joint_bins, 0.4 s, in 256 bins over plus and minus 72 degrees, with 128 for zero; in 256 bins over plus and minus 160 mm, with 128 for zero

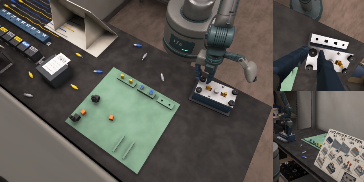R joints -26 22 129 17 27 10, 398 216 93, 0 14 -99, -2 99 14, 30. Torso joints 220. Base. Camera 948 195 810, -41 -27 -87, -53 85 -1

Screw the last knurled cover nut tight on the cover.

128 130 124 122 140 53 84 128 128 128 128
